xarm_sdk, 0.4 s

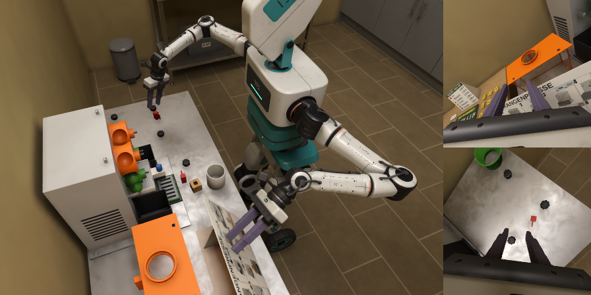R 511 -417 159, 26 -3 -97, -82 -53 -20, 48. L 435 494 349, 84 23 -50, -6 -86 -50, 52. Base. Camera 598 834 1190, -23 -62 -75, -94 34 0
right.set_servo_cartesian([511.3, -417.0, 158.8, -168.1, -9.1, -59.0])
right.set_gripper_position(316)
left.set_servo_cartesian([434.8, 494.1, 348.6, -134.8, -45.1, -39.5])
left.set_gripper_position(347)
base.move(0.0, 0.0, 0.0)

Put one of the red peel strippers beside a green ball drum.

right.set_servo_cartesian([502.9, -476.2, 111.7, -178.8, -1.2, -59.8])
left.set_servo_cartesian([434.7, 494.0, 348.7, -134.8, -45.1, -39.5])
base.move(0.1, -0.1, 0.0)
